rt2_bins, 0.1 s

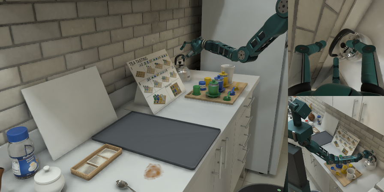R 527 -554 196, 72 -45 -53, -45 29 -85, 62, tips 0 -39 153, 34 20 153, -34 19 153. Base. Camera 610 1269 539, 11 -93 -34, -99 -10 -5

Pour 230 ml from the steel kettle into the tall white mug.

0 134 125 124 128 127 129 150 128 128 128 128 128 128 128 128 128 128 128 128
